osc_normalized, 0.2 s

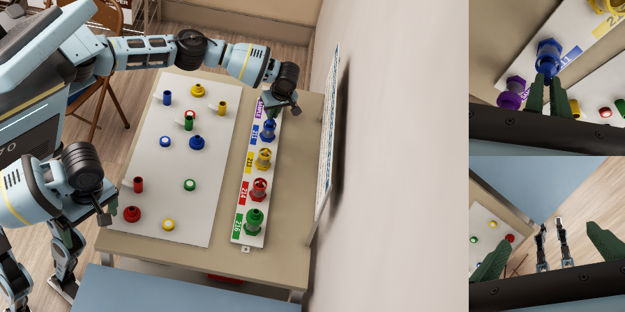R 495 -62 426, 0 0 -100, 0 -100 0, 110. L 383 756 125, -16 8 -98, -45 -89 0, 11. Base. Camera 1117 -453 1534, -38 53 -76, 73 68 11

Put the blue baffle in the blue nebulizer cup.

[0.000, 0.000, 0.000, 0.000, 0.000, 0.000, -1.00, 0.003, -0.004, -0.125, 0.000, 0.000, 0.000, 0.86, 0.000, 0.000, 0.000]
